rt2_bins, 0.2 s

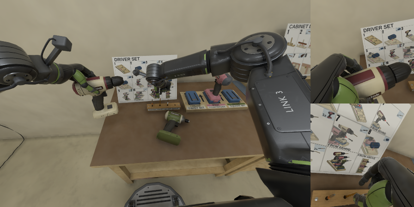R 584 -77 123, 0 0 -100, 86 -50 0, 9, tips 15 30 124, 15 63 125, 6 43 75, -10 40 66, -22 39 59. L 473 198 284, 19 -42 -89, -96 -26 -8, 45, tips 15 -15 125, 21 -75 125, 4 -74 125, -13 -71 121, -27 -72 109. Base. Camera 105 -5 539, 70 -7 -71, -9 -100 0

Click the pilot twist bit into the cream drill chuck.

0 128 127 128 128 128 128 232 128 128 128 128 128 128 128 128 128 128 128 128 128 128 128 128 126 128 128 128 128 175 128 128 128 128 128 128 128 128 128 128 128 128 128 128 128 128 128 128
